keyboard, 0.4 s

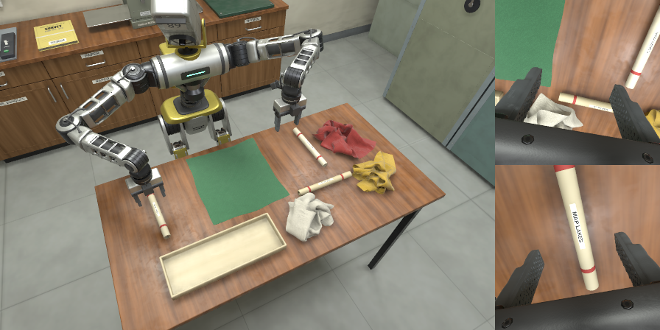R -346 942 643, 0 100 1, 88 0 48, 78. L 155 803 886, -1 100 0, 90 1 44, 75. Base. Camera 1845, 0 76 65, 100 -1 0

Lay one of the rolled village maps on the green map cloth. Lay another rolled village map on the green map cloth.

R> f10 x8 L> d63 f48 w45 x7
